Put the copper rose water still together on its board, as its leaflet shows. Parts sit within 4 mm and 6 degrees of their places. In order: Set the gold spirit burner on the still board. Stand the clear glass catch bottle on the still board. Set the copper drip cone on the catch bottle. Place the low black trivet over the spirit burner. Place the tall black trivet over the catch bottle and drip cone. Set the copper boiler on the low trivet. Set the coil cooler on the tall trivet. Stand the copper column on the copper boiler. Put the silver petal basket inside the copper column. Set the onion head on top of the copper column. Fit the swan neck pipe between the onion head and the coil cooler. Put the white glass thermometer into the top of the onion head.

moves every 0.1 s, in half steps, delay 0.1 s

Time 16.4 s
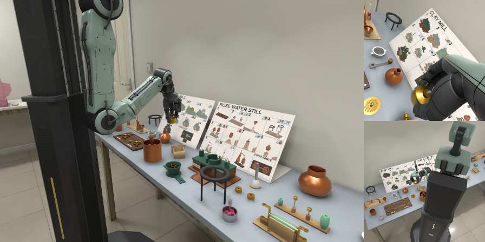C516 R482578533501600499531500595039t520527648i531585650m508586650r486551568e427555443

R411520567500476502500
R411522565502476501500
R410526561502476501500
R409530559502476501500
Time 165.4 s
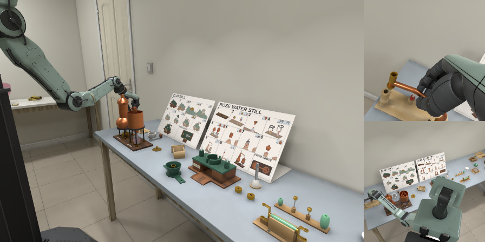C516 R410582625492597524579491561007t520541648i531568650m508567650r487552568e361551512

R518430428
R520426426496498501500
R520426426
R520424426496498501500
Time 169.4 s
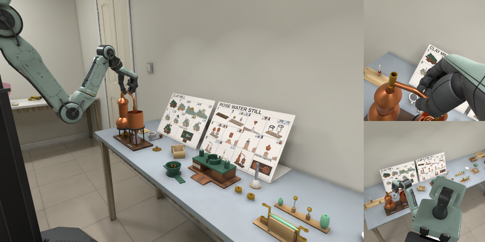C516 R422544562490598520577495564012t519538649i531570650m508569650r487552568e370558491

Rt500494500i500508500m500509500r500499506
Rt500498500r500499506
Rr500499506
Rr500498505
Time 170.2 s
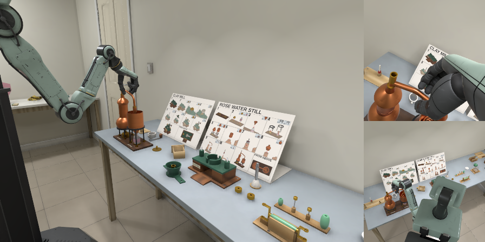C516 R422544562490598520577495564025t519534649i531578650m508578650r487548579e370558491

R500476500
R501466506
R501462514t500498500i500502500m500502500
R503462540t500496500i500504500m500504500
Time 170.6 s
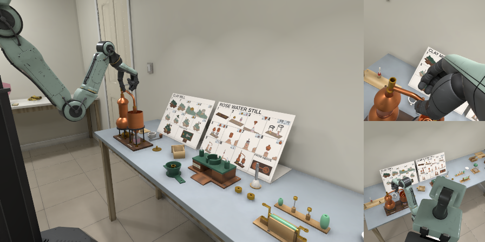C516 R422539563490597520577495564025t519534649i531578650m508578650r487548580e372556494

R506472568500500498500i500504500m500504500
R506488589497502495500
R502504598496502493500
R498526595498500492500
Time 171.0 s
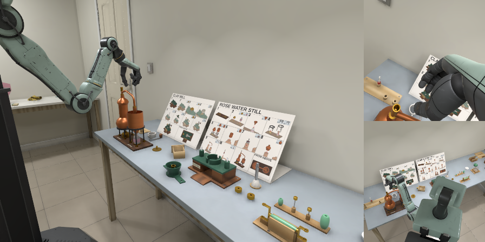C516 R423534579492598518577495563033t519530649i531582650m508582650r487548580e376550505

R493548586498500490500
R492564578498502490500
R491574574498502490500
R490578572498500490500
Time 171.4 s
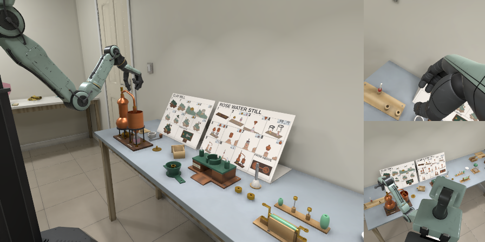C516 R422545598497599515577493563033t519530649i531582650m508582650r487548580e371548512

R492580570498500490500
R491580568498500490500
R489580566498500490500
R489582566500502490500
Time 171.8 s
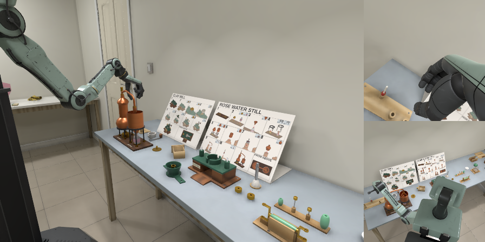C516 R420565615504599511576490564033t519530649i531582650m508582650r487548580e364548516

R491582566500502490500
R490580564498500492500
R490576564499500494500
R493570557501500496500
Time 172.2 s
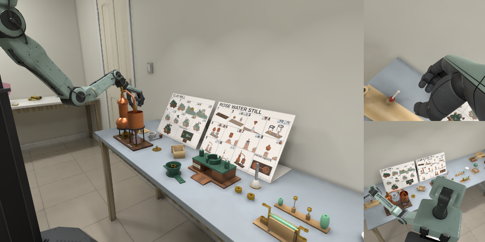C516 R418580628509599508576488564033t519530649i531582650m508582650r487548580e362545521

R493564551
R497550538
R498532525
R498518511
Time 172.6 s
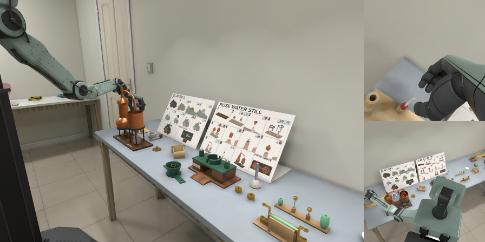C516 R417592638510599508576487564033t519530649i531582650m508582650r487548580e362538529

R499506502
hold
hold
hold
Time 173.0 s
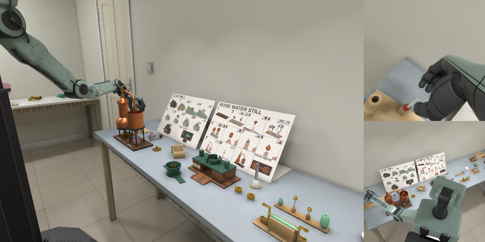C516 R417594639510599509576486563033t519530649i531582650m508582650r487548580e362536530

hold
hold
R502500500
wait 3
R498512499
R498526499
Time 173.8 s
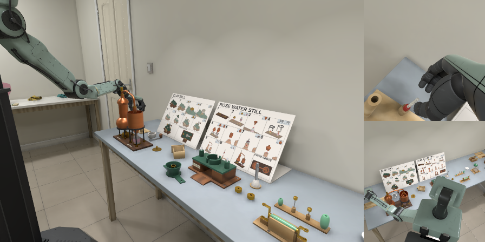C516 R417595639511599509576486563033t519530649i531582650m508582650r487548580e362536530

R500544498
R500556500
R500562500
R500556500
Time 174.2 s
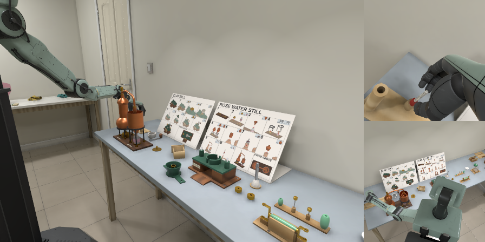C516 R417606639510599509576487564033t519530649i531582650m508582650r487548580e363534532

R500542500
R500526500
R500510500
hold
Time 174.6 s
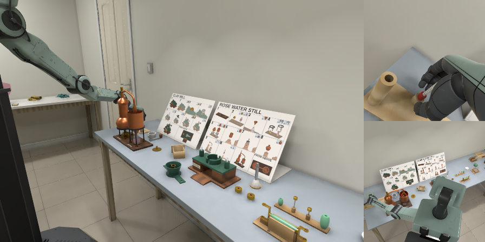C516 R417613639510599509576486564033t519530649i531582650m508582650r487548580e364531535

hold
Rt500503500i500499500m500498500
Rt500506500i500496500m500495500
Rt500506500
Rt500505500i500496500m500495500
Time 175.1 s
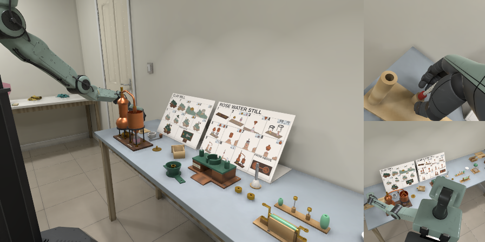C516 R417613639511599509576486563027t519533649i531580650m508579650r487548580e364531535

Rt500504500i500496500m500495500
Rt500504500i500496500m500495500
Rt500499500i500496500m500495500
Ri500495500m500495500
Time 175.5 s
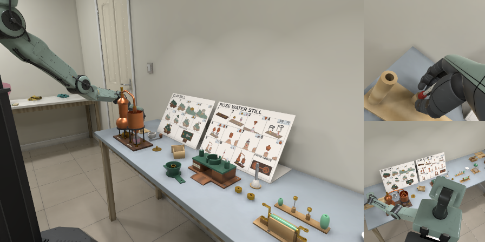C516 R417613639510599509576486564018t519537649i531575650m508573650r487548580e364531535

Rm500495500
Ri500495500m500496500
Ri500495500
Rt500504499i500499500m500499499
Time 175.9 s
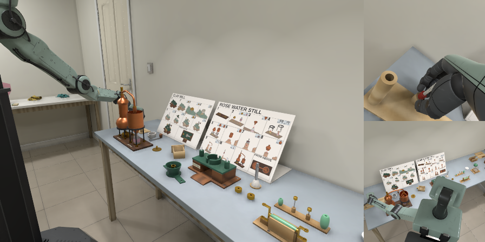C516 R417613639511599509576486563015t519535649i531570650m508568650r487548580e364531535

Rt501508498i499499499m500498498r500500497
Rt500506499i500501499m500499499r500500496
R500498500i500500499m499497499
R500494500r500500497
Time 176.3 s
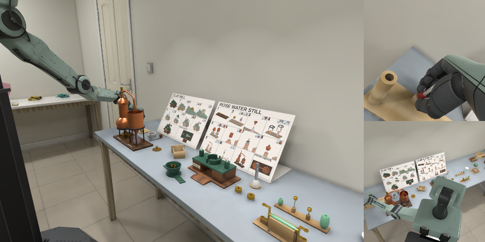C516 R417613639510599509576486564012t519538648i530569649m509569650r487548576e364531535

R500488500i500499500r500500497
R500480500t501504499r500501497
R498472500r500501497
R500472500t500504499
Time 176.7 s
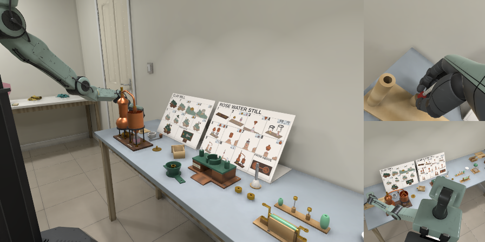C516 R417610639511599509576486563009t520540648i531569649m508567649r487549573e363534533

R500480500t500505499i500498500m500498499r500501498
R500490500r500501498
Ri499497499m500497499r500501498
Rt500505499r500501498
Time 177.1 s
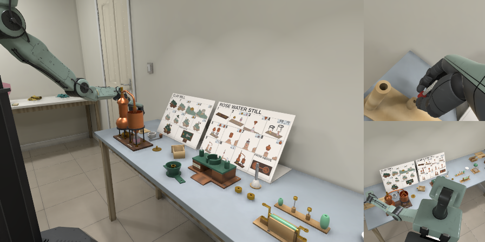C516 R417606639511599509576486563008t520541648i531569650m508567649r487550571e363535532

hold
R500496498
R500490490
R498482482r500500499
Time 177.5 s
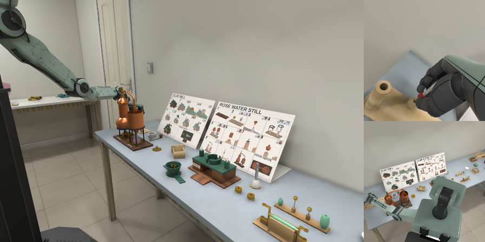C516 R417605639511599509576486564007t520541648i530568649m508566649r487551569e363536531

R497470470500498500500
R495462462500494500500t500506498i500497499m500497499
R494458458500492502500t500508498i500496499m500496499
R493456454500494502500
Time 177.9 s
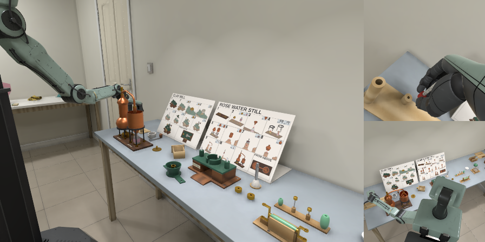C516 R416598632510599510574486566007t520541648i530568649m508566649r487551568e361545521

R496458458500494500500t500508498i499496499
R497470470500496500500t500509498i499495499m500495498r500501499
R498482482
Rt500508498i499496499m500496499
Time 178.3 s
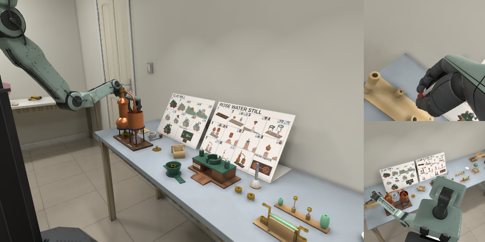C516 R415590624510599511572485568006t519541648i531567650m508566650r487552567e359550514

R500498498t500506498i499497499m500497499
Rr500500501
hold
R500496500
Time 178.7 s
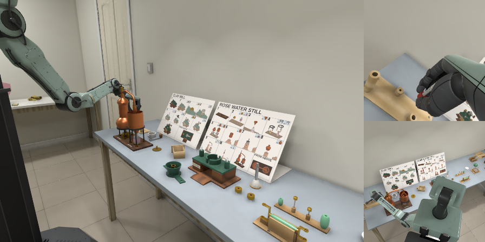C516 R415590623510599511572486568007t519541648i530567650m508566650r487552567e359550514

R500484500e500484500
R500468500e500466500
R500456500e500456500
R500456500e500456500
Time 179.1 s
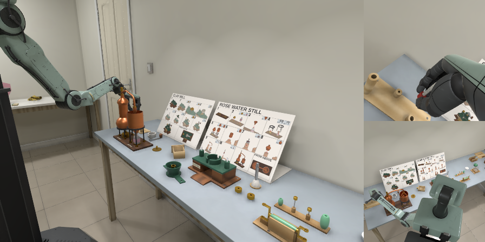C516 R415586623510599511572486568007t519541648i530567650m508566650r487552568e359547514

R500460500e500458500
R500472500e500468500
R500488500
hold
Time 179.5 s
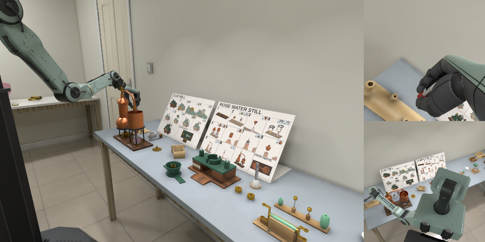C516 R415577623510599511572486568007t519541648i530567650m508566650r487552568e359537514

hold
hold
R500496498
R500488492
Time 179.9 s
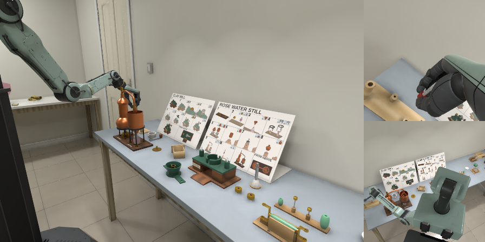C516 R415577623510599511572486568007t519541648i530567650m508566650r487552568e359538514

R500478482
R500460467500498500500
R502442454500494500500
R502428446502492501500t500508498m500496498
